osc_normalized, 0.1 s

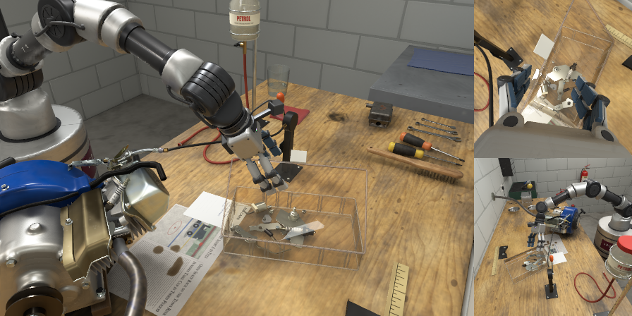R 640 -379 170, 53 12 -84, -14 -96 -23, 90. Camera 438 -1006 637, 16 82 -55, 98 -19 -1

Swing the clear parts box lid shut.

[0.025, 0.025, -0.020, -0.051, -0.024, 0.094, -0.50]
